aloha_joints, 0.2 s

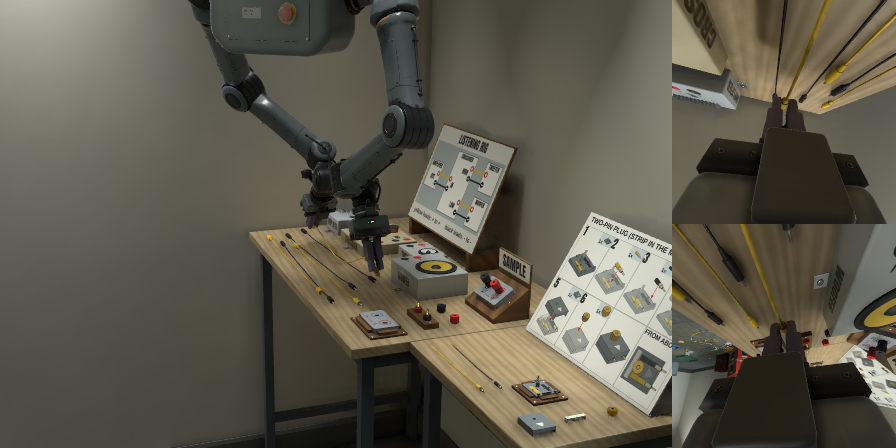R joints -26 22 -53 94 61 -86 -46, 34 -228 896, -31 -34 -89, 69 -72 4, 10. L joints 33 9 -101 66 -43 -81 5, 339 113 888, 45 46 -77, -76 65 -6, 10. Torso joints 727. Base. Camera -1812 -1038 1580, 86 43 -27, 45 -89 0
[0.584, 0.158, -1.765, 1.149, -0.757, -1.414, 0.094, 0.10, -0.461, 0.392, -0.917, 1.644, 1.065, -1.492, -0.799, 0.11, 0.727, 0.000, 0.000, 0.000]

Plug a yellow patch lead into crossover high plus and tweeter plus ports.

[0.561, 0.271, -1.586, 1.342, -0.803, -1.373, 0.148, 0.00, -0.585, 0.411, -0.820, 1.815, 1.101, -1.347, -0.795, 0.00, 0.727, 0.000, 0.000, 0.000]
